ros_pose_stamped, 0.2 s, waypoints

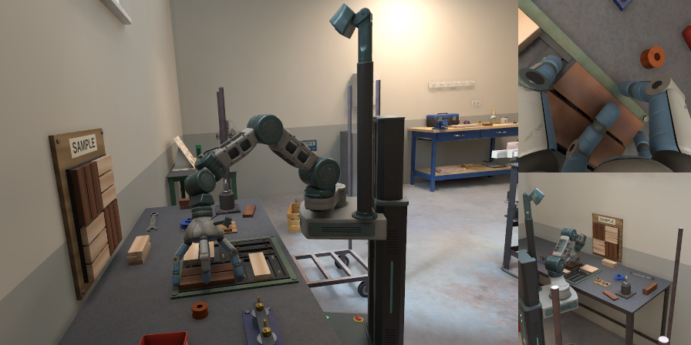R 403 555 29, -15 42 -89, 95 32 0, 151, tips 0 -88 157, 41 0 158, 0 82 157, 13 0 136. Base. Camera 98 1352 467, 18 -97 -19, -98 -17 -6
pose: {position: {x: 0.4031, y: 0.5551, z: 0.0293}, orientation: {x: -0.568, y: -0.790, z: -0.133, w: 0.189}}
gripper: {position: 0.1514}
thumb: {thumb_x: 0.0000, thumb_y: -0.0883, thumb_z: 0.1570}
index: {index_x: 0.0412, index_y: 0.0000, index_z: 0.1576}
middle: {middle_x: 0.0000, middle_y: 0.0821, middle_z: 0.1570}
ring: {ring_x: 0.0126, ring_y: 0.0000, ring_z: 0.1359}
base: {forward: 0.0000, left: 0.0000, turn_left: 0.000}

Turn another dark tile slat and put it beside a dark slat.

pose: {position: {x: 0.4029, y: 0.5550, z: 0.0293}, orientation: {x: -0.568, y: -0.790, z: -0.133, w: 0.189}}
gripper: {position: 0.1604}
thumb: {thumb_x: 0.0000, thumb_y: -0.0948, thumb_z: 0.1560}
index: {index_x: 0.0409, index_y: 0.0000, index_z: 0.1575}
middle: {middle_x: 0.0000, middle_y: 0.0871, middle_z: 0.1570}
ring: {ring_x: 0.0127, ring_y: 0.0000, ring_z: 0.1359}
